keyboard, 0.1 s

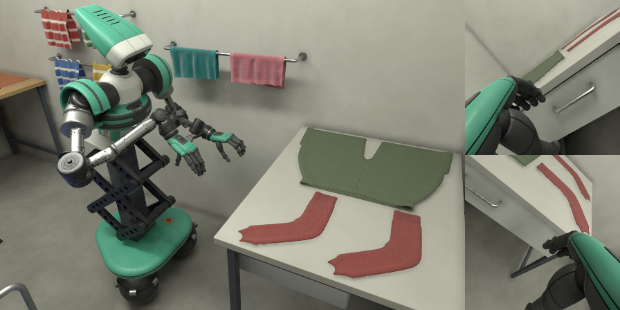R -187 698 1133, 0 100 0, 88 0 -47, 96, tips 15 -12 123, 21 106 124, 4 106 125, -13 107 122, -28 104 102. L -21 781 1343, 50 82 -28, -72 57 38, 65, tips 15 -8 125, 21 -87 125, 4 -89 125, -12 -88 122, -27 -88 109. Base. Camera 976, -2 50 87, 100 4 0

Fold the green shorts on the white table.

L> d5 f9 s12 k2 l3 x8 thumb 0 -3 0 index 0 4 0 middle 0 2 0 ring 0 1 0
